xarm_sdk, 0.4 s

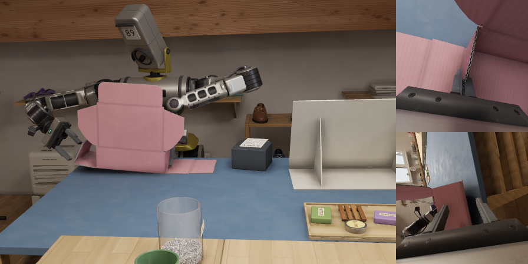R 463 -215 69, 36 76 -54, 1 -59 -81, 64. L 454 133 20, 46 -7 -88, 3 -100 9, 2. Base. Camera 2056 504 537, -96 -16 -24, -15 99 -4
right.set_servo_cartesian([462.7, -214.6, 69.1, -123.8, -12.7, -16.8])
right.set_gripper_position(496)
left.set_servo_cartesian([454.2, 133.2, 20.2, 174.4, -27.4, 4.1])
left.set_gripper_position(18)
base.move(0.0, 0.0, 0.0)

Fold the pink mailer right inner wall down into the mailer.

right.set_servo_cartesian([462.7, -185.6, 58.0, -122.8, -12.3, -17.1])
left.set_servo_cartesian([453.8, 135.4, 16.2, 172.8, -26.9, 4.9])
left.set_gripper_position(0)
base.move(0.1, -0.1, 0.0)
